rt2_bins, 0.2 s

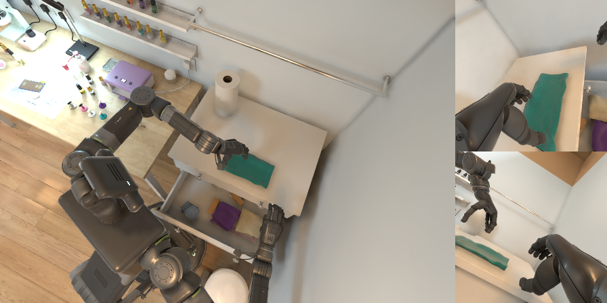R 428 -338 395, 73 43 -54, 52 18 84, 54, tips 15 12 124, 21 81 125, 4 81 125, -12 82 122, -28 84 109. L 496 -85 408, 0 -13 -99, -90 44 -5, 78, tips 15 0 124, 21 -93 126, 4 -93 125, -12 -94 122, -28 -96 107. Base. Camera 148 -302 1397, 33 25 -91, 69 -73 5

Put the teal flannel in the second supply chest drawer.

0 107 121 107 135 121 112 112 128 128 128 128 128 128 128 128 128 128 128 128 128 128 128 133 124 127 130 128 107 44 128 128 128 128 128 128 128 128 128 128 128 128 128 128 128 128 128 128
